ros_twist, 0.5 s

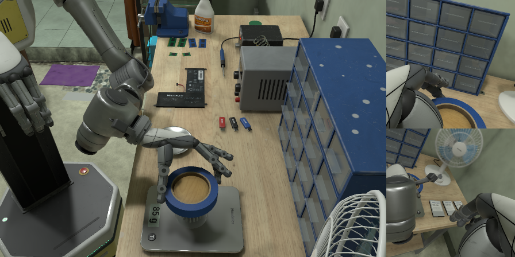R 514 -50 293, 0 0 -100, 100 0 0, 104, tips 9 -10 133, 25 112 135, 7 113 135, -11 113 131. L 764 131 124, 71 -20 -68, -33 -94 -7, 104, tips 8 20 129, 26 -125 130, 6 -104 138, -19 -157 105. Camera 1076 -169 697, -53 50 -69, 69 72 0

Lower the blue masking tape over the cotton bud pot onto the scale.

right_twist: {linear: {x: 0.000, y: 0.000, z: 0.000}, angular: {x: 0.00, y: 0.00, z: 0.00}}
right_gripper: {position: 0.104}
right_thumb: {thumb_x: 0.000, thumb_y: 0.000, thumb_z: 0.000}
right_index: {index_x: 0.000, index_y: 0.000, index_z: 0.000}
right_middle: {middle_x: 0.000, middle_y: 0.000, middle_z: 0.000}
right_ring: {ring_x: 0.000, ring_y: 0.000, ring_z: 0.000}
left_twist: {linear: {x: 0.000, y: 0.000, z: -0.105}, angular: {x: 0.00, y: -0.01, z: 0.00}}
left_gripper: {position: 0.103}
left_thumb: {thumb_x: 0.000, thumb_y: 0.000, thumb_z: 0.000}
left_index: {index_x: 0.000, index_y: 0.000, index_z: 0.000}
left_middle: {middle_x: 0.000, middle_y: 0.000, middle_z: 0.000}
left_ring: {ring_x: 0.000, ring_y: 0.000, ring_z: 0.000}
